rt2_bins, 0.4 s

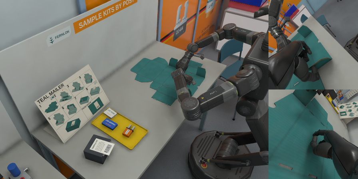R 491 -51 10, 14 3 -99, 4 100 4, 0, tips 33 78 94, 29 110 121, 5 40 64, -10 38 59, -22 37 55. L 361 126 60, -1 -11 -99, 8 99 -11, 26, tips 14 -20 105, 16 -78 108, 6 -44 74, -10 -40 66, -21 -39 60. Base. Camera -65 1311 1125, 45 -60 -66, -81 -59 -2

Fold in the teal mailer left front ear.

0 128 128 128 128 128 128 255 128 128 128 128 128 128 128 128 128 128 128 128 128 128 128 128 93 120 128 128 128 181 129 130 129 128 128 128 128 128 128 128 128 128 128 128 128 128 128 128
